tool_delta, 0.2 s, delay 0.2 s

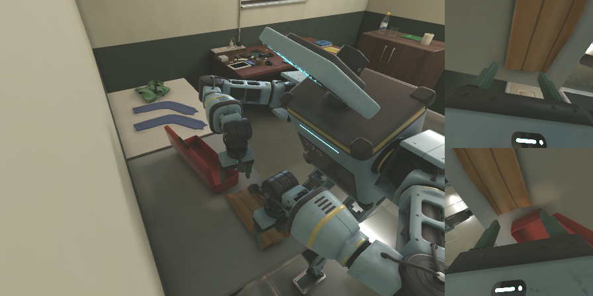R 41 623 586, 0 100 1, -94 0 -34, 85. L 139 660 392, 0 100 0, 89 0 46, 84. Base. Camera 719, -1 64 77, 100 1 0

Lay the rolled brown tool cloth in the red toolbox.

R506499537500500484500 L500500500 B500500500
